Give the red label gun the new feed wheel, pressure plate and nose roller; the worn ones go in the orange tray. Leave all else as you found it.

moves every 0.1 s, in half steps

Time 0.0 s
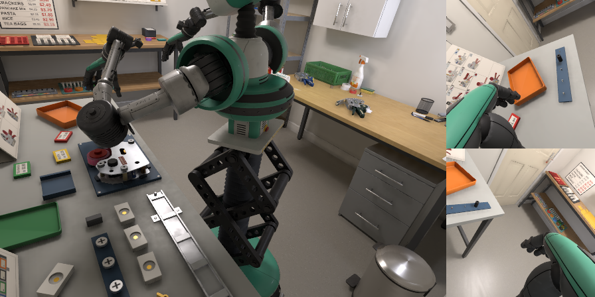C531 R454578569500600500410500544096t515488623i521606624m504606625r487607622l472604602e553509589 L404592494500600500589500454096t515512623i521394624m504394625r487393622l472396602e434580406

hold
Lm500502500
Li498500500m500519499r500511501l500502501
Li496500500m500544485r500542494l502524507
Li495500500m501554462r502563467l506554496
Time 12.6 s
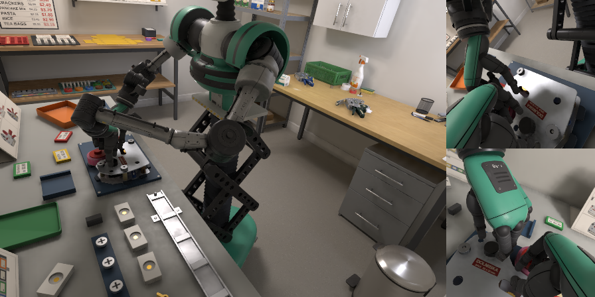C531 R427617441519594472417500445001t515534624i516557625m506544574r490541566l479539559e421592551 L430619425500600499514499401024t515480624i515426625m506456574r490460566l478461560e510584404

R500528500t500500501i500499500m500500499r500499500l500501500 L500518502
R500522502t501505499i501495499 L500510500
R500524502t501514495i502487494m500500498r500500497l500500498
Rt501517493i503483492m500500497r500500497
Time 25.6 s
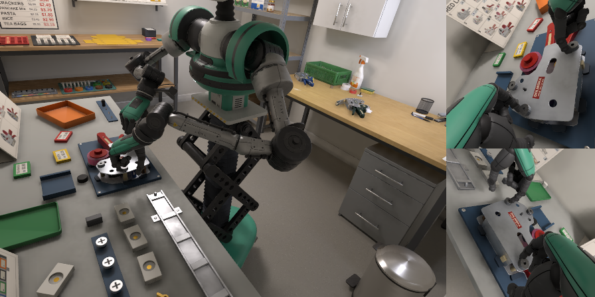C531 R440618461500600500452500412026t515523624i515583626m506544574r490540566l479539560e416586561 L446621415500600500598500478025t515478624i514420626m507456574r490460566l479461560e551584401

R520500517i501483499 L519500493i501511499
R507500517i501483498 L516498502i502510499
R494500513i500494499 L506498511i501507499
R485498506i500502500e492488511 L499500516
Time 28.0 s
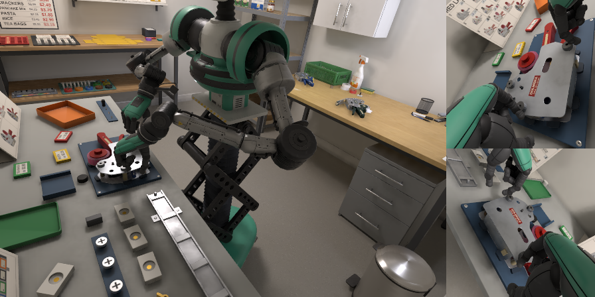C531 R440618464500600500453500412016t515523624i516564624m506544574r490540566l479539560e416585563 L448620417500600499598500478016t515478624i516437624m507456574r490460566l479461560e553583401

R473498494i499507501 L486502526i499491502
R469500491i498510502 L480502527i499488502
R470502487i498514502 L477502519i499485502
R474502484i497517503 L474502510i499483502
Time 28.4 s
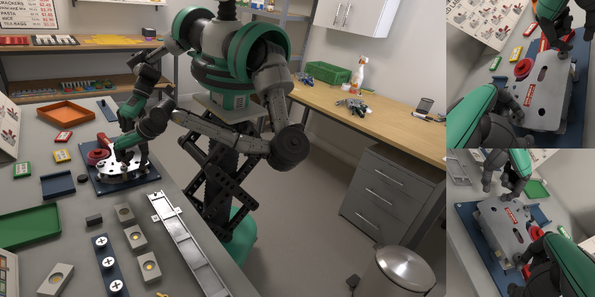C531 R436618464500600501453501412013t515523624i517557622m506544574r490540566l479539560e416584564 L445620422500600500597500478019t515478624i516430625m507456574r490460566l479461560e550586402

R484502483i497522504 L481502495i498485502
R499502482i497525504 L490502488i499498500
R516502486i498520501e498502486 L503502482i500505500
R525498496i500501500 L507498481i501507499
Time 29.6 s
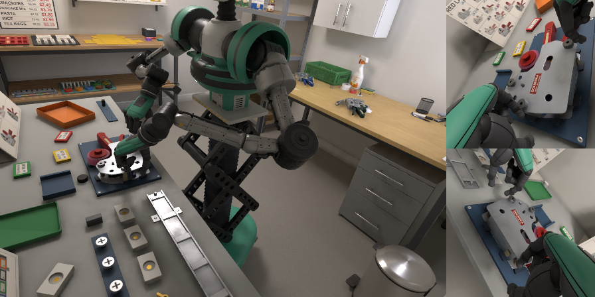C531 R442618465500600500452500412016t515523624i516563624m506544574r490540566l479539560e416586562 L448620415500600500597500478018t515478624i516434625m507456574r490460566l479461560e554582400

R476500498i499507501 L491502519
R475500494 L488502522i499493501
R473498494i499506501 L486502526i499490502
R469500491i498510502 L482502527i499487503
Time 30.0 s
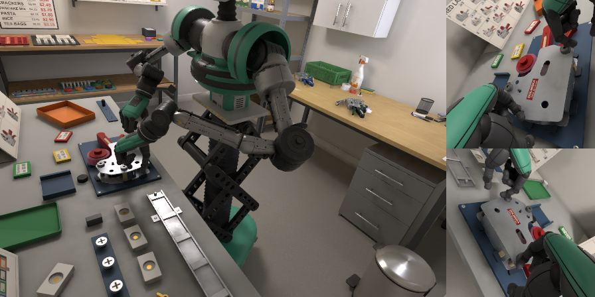C531 R438617464500600501453500412015t515523624i517561623m506544574r490540566l479539560e416584564 L447620419500600500598500478015t515478624i516439623m507456574r490460566l479461560e552584401

R469502489i497513502 L477502521i499484503
R474502484i497517503 L474502510i499482503
R485502481i497521504 L480504497i498484501
R499502482i497524504 L490502488i499497500
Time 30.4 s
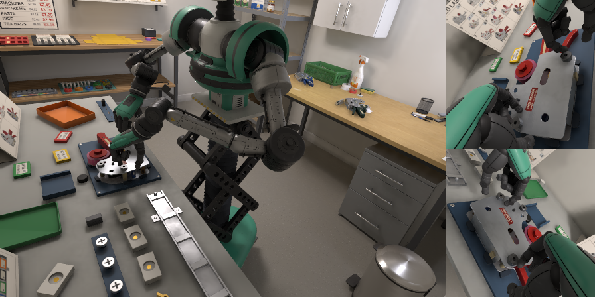C531 R434618462500600500452500412020t515523624i514572626m506544574r490540566l479539560e415584563 L443621422501600500597499478024t515478624i515421626m507456574r490460566l479461560e548587402

R516504488i498520502 L501500482i500505499
R523500496i500502500 L507498481i501507500
Ri501492499 L506498489i501505500
R506498503i501490499 Li500507499
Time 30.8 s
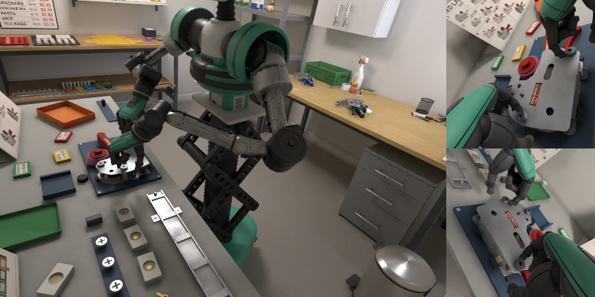C531 R437618461500600500452500412025t515523624i514580626m506544574r490540566l479539560e416585561 L444620419500600500597500477024t515478624i515422626m507456574r490460566l479461560e548586401

Ri501489499 Li500509499
Ri501488499 Li500509499
Ri502487498 Li500510499
Ri502487498
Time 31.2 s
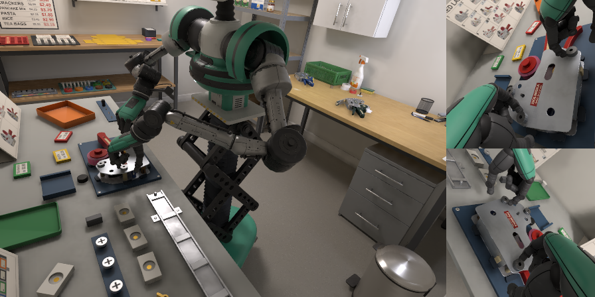C531 R436618460500600500452500412023t515522624i514578626m506544574r490540566l479539560e416585561 L443620418500600500597500477023t515478624i515424626m507456574r490460566l479461560e548586401

Ri502486498 Li500511498
Ri502485498 Li501512498
Ri502484498 Li501513498
Ri502483497
R511498506i502482497 L509498493i501514498
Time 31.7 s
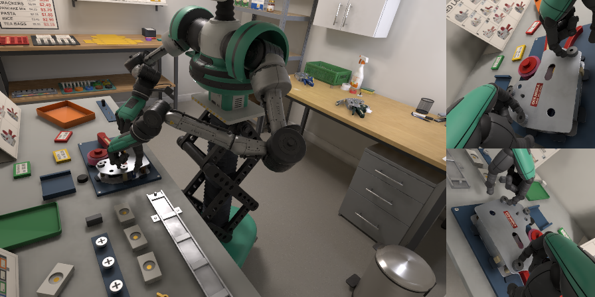C531 R436618460500600500452500412023t515522624i515577626m506544574r490540566l479539560e416585561 L443621418500600500597500477022t515478624i515425626m507456574r490460566l479461560e548586401

R523498510i502482497 L515498484i501514497
R530500513i502481496 L522500479i501515497
R534500517i502478496 L527500482i501516497
R529500521i502476495e499498506 L528500490
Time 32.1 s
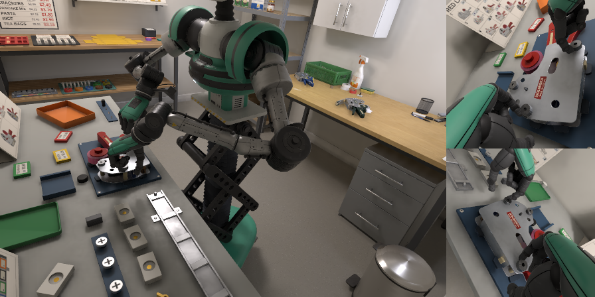C531 R440618461500600500452500412024t515523624i515579626m506544574r490540566l479539560e416586560 L445621414500600500598500478019t515478624i515432624m507456574r490460566l479461560e551584400

R519500523i502474495 L520500501i501509498
R499498516i500498500 L509498507i500495501
R489502508i499512503 L500500510i499490502
R482500501i498514503 L496500514i499490502
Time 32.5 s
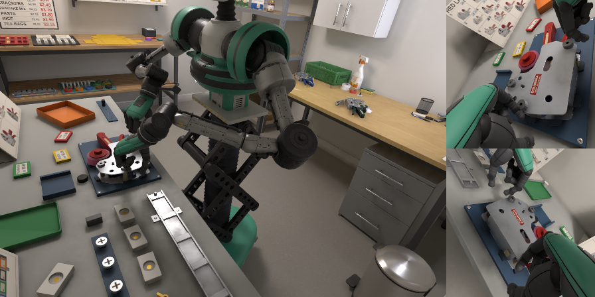C531 R441618464500600500452500412015t515523624i516561624m506544574r490540566l479539560e416585563 L448620415500600500597500478017t515478624i516435624m507456574r490460566l479461560e554582400

R478500499i499510502 L493502519
R474498496 L490502527i500492502
R467498493i499508501 L483502530i500490502
R465500488i498512501 L476502527i500487502
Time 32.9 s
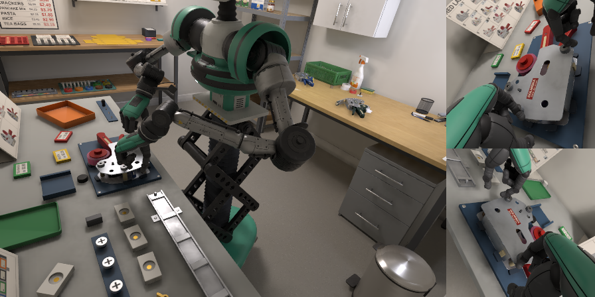C531 R439617464500600501453500412015t515523624i517562624m506544574r490540566l479539560e415584564 L448620418500600500598500478015t515478624i516438624m507456574r490460566l479461560e552584401

R472504485i497515502 L473504516i499484502
R480502483i496519503 L477502503i498483502
R491502480i496524504 L487502492i499493501
R509502483i497525503 L496502485i500504500
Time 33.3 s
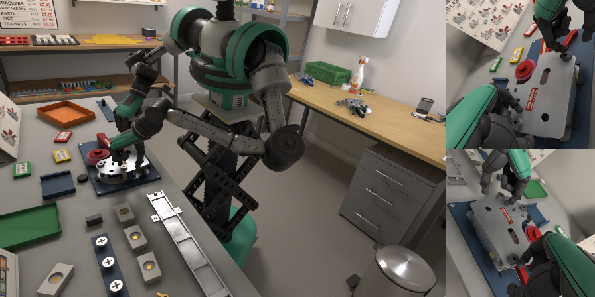C531 R434617463500600500452500412016t515523624i515564624m506544574r490540566l479539560e415584563 L443620422500600500597500478024t515478624i515422626m507456574r490460566l479461560e548586402

R522502491i499514501 L503500480i500507499
R524498502i501495500 L509496479i500506499
R525498506i502489500 L514498478i500505499
R525500510i502489499 L516498476i500509499
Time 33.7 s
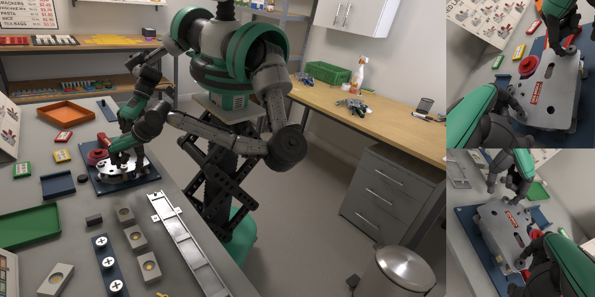C531 R438617461500600500452500412026t515523624i514583626m506544574r490540566l479539560e416585561 L444620417500600500597500477024t515478624i515420626m507456574r490460566l479461560e549585401

R529502511i502486499 L520500479i500512499
R526500514i502482499 L523500485i501514499
R518500517i502479498 L521498497i502513499
R501500518i501481497 L515498508
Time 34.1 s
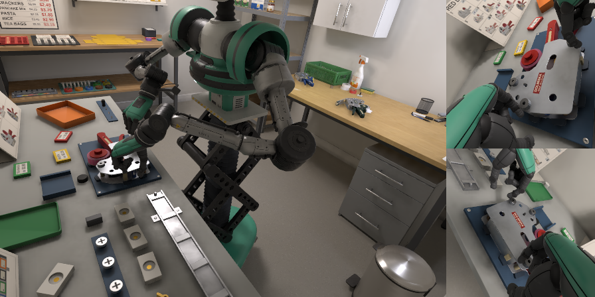C531 R442618462500600500453500412021t515523624i516574626m506544574r490540566l479539560e416586561 L447621414500600500598500478019t515478624i515431625m507456574r490460566l479461560e553582400

R490500513i500498500 L504498513i500498500
R481500505i499506501 L496500515i500495500
R476500496 L491502519i500495501
R475498494 L488502524i499492501
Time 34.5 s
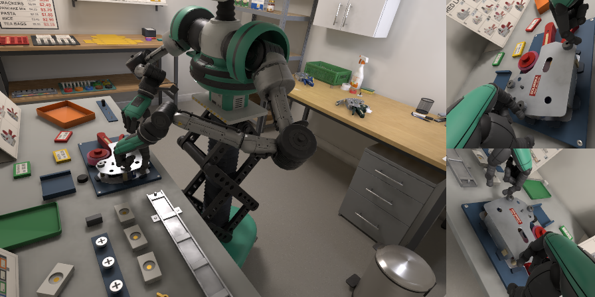C531 R440618464500600500453500412017t515523624i516566624m506544574r490540566l479539560e416585564 L448620416500600499598500478016t515478624i516436624m507456574r490460566l479461560e553583400

R469498493i498508501 L483502530i499489502
R467502491i498512502 L478502527i499486502
R470504485i497515503 L475504516i499483503
R478504482i497519504 L477504504i498481503
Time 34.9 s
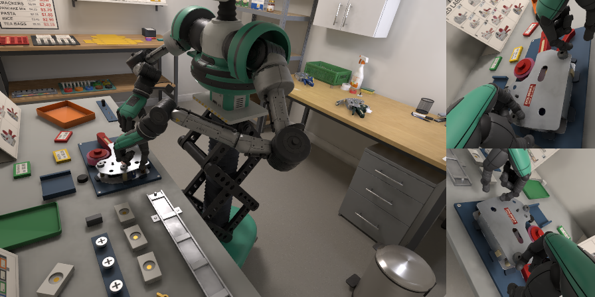C531 R436617464500600500453500412013t515523624i517558622m506544574r490540566l479539560e415584564 L446620422500600500597500478019t515478624i516431625m507456574r490460566l479461560e549586401

R491502480i496523504 L483502491i499488501
R507504483i497525503 L494502485i500503500
R520504491i499515500e500502488 L503500480i500507499
R526500500i501497500 L509498479i500507499
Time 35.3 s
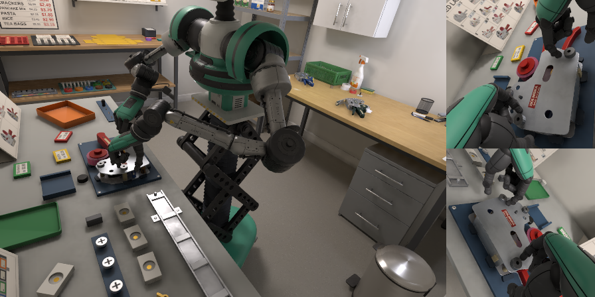C531 R435618461500600501452501412026t515523624i513583626m506544574r490540566l479539560e415585561 L443621419500600500597500478023t515478624i515424626m507456574r490460566l479461560e548586401

R527496506i502490500 L513498480i500505499
R527498510i501489499 L516498476i500508499
R526500512i502486499 L520500479i501511499
R524500514i502482498 L523500485i501513499
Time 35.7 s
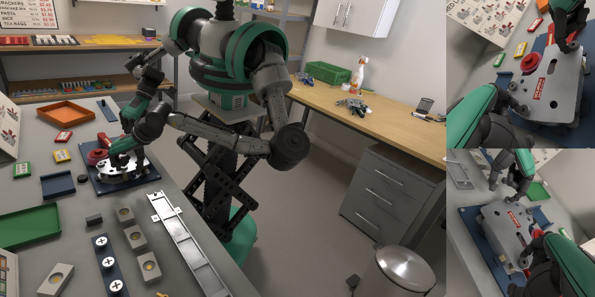C531 R440618461500600500452500412027t515522624i514586626m506544574r490540566l479539560e416586560 L445621415500600500598500478024t515478624i514422626m507456574r490460566l479461560e551584400

R518500517i502478498 L521498497i502513499
R503500519i501480497 L515498506i502510499
R490500513i500497500 L504498513i500501500
R481500505i499505501 L498500516i499495501
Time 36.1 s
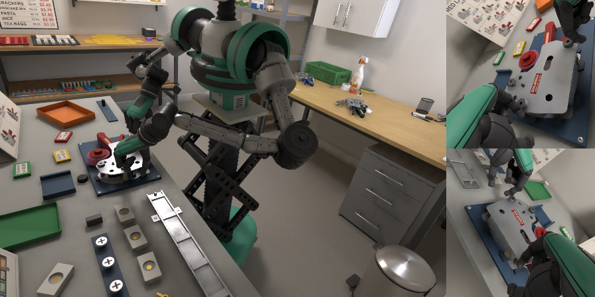C531 R442618464500600500452500412016t515523624i516564624m506544574r490540566l479539560e416586563 L448620415500600500598500478017t515478624i516435625m507456574r490460566l479461560e554582400

R476500498i499507501 L491500519
R475498494i499505501 L488502524i500491501
R469500491i499508501 L481502529i500489501
R467500489i498512502 L478502527i499486502
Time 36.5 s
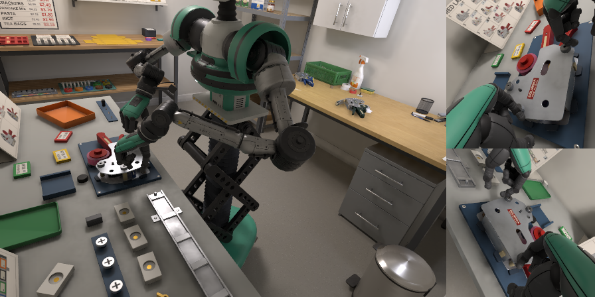C531 R439617464500600501453500412015t515523624i517561623m506544574r490540566l479539560e416584564 L447620419500600500598500478015t515478624i516439623m507456574r490460566l479461560e552584401

R468502487i497516503 L475504518i499483503
R476504484i497519504 L477504504i498482503
R491504480i496523504 L483502491
R509504483i497525503 L494502485i500503500
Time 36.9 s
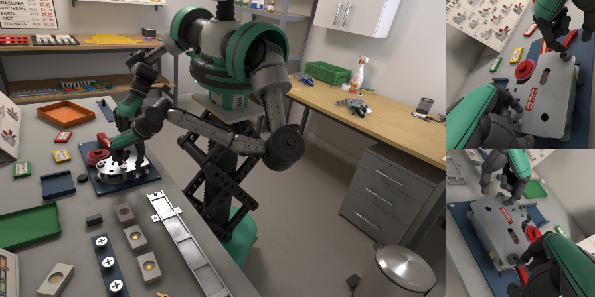C531 R434618462500600500452500412020t515523624i514572626m506544574r490540566l479539560e415584563 L443620421501600500597499478024t515478624i515421626m507456574r490460566l479461560e548586402

R520502491i499513500 L505500481i500507499
R524498502i501495500 L511498480
R527498506i502489499 L514498478i500505499
R527498510i501489499 L516498476i500509499
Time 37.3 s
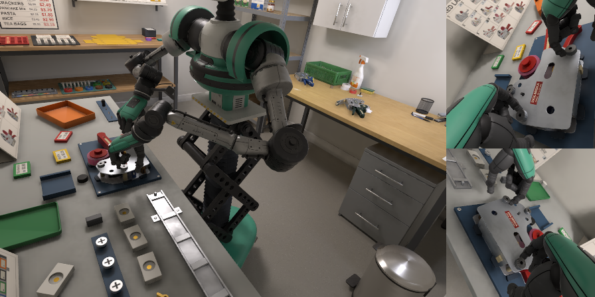C531 R437618461500600500452500412025t515523624i514582626m506544574r490540566l479539560e416585561 L444620418500600500597500477024t515478624i515421626m507456574r490460566l479461560e549585401

R527500510i502486499 L520500479i501512499
R526500514i502482499e499498504 L523500485i501513499
R520500517i502479498 L521498497i502513498
R505500519i501480497 L515498504i502509499
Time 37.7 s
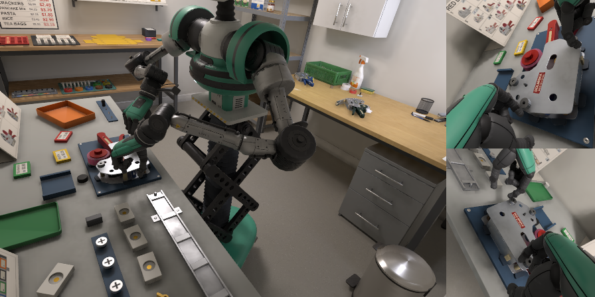C531 R442618462500600500453500412020t515523624i515570625m506544574r490540566l479539560e416586561 L448621414500600500598500478019t515478624i515432625m507456574r490460566l479461560e553582400

Ri500496499 Li500499500
Ri499505501 L498500500i499495501
Ri499507502
Li499495501
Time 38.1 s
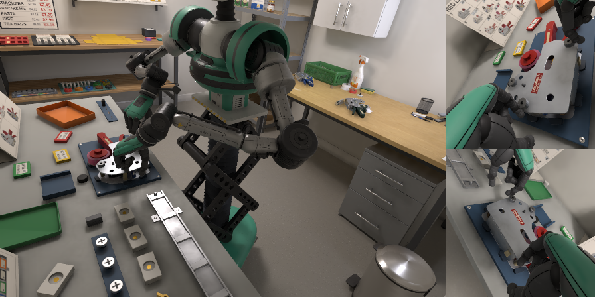C531 R442618464500600500452500412019t515523624i515569625m506544574r490540566l479539560e416585562 L448620414500600500597500478018t515478624i515432625m507456574r490460566l479461560e554582400

hold
Li500496500
R500498502 L499498504
Li500496500
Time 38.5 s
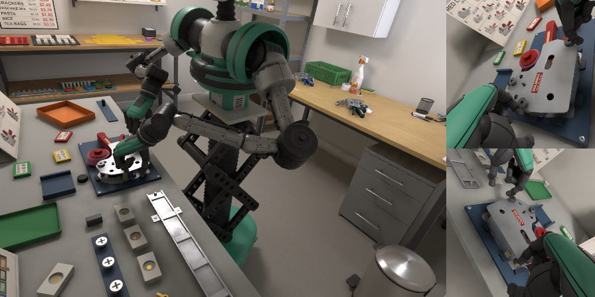C531 R442618464500600500452500412020t515523624i515571626m506544574r490540566l479539560e416585562 L448620414500600500598500478019t515478624i515430625m507456574r490460566l479461560e554582400

hold
Li500495501
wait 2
R493500503 L499500508i500495501
R487500504 L498500516
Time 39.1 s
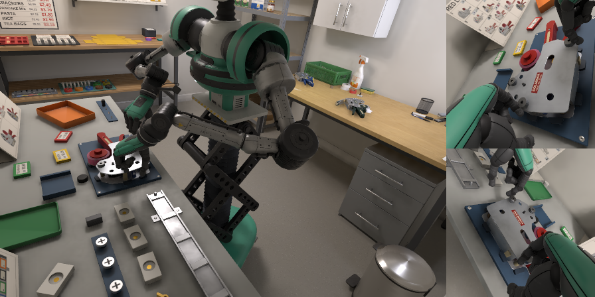C531 R442618464500600500452500412020t515523624i515571626m506544574r490540566l479539560e416585562 L448620414500600500598500478020t515478624i515430625m507456574r490460566l479461560e554582400

R479500503 L494500523
R472500500 L489500533
R466500497i499504500 L482500538i501493501
R462500494i498508501 L476502537i500489501
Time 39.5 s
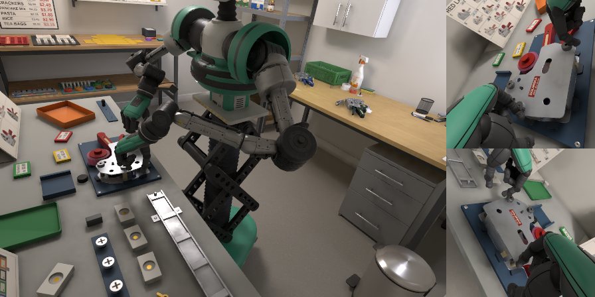C531 R439617464500600501453501412015t515523624i517562624m506544574r490540566l479539560e415584564 L448620418500600500598500479015t515478624i516438624m507456574r490460566l479461560e552584401

R465500490i497513502 L474504524i500483502
R472502485i497516502 L474504510i499482502
R487504482i496520503 L483502495
R501504482i497521503 L494502489i500504500
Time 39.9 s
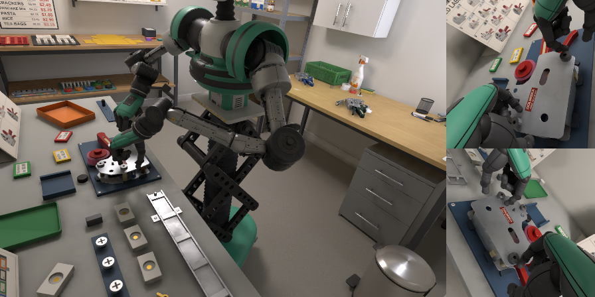C531 R434617463500600500452500412019t515523624i514570625m506544574r490540566l479539560e415583564 L443620422500600500597499478024t515478624i515421626m507456574r490460566l479461560e548586402

R516502488i498513501 L502500484i500507499
R523498497i501498500 L507498483i500507499
R525498506i502492499 L509498479
R525500508i502491499 L514498476i499506499
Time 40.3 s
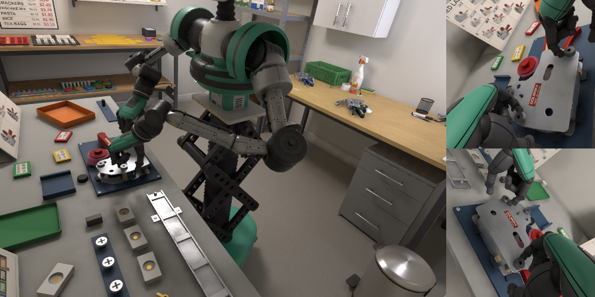C531 R437617461499600500452500412025t515523624i513582626m506544574r490540566l479539560e415585561 L444620419500600500597500477024t515478624i516422626m507456574r490460566l479461560e549585401

R529500511i502488499 L518498475i499509499
R530500513i503483499 L524500477i500512499
R524500516i502479498 L524500490i501514499
R507500519i501481498 L518498503i502512499
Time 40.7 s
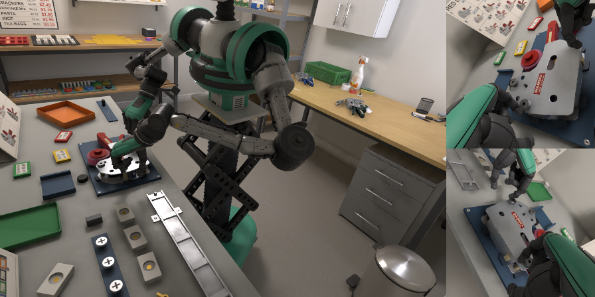C531 R442618462500600500453500412019t515523624i516569625m506544574r490540566l479539560e416586561 L447620414500600500598500478020t515478624i515430625m507456574r490460566l479461560e553582400

R494500513i500497500 L506498511i501504500
R485500506i499505501 L498500514i500497500
R478500499i499507501 L493502517i500495501
R474498496 L492502523i500492501
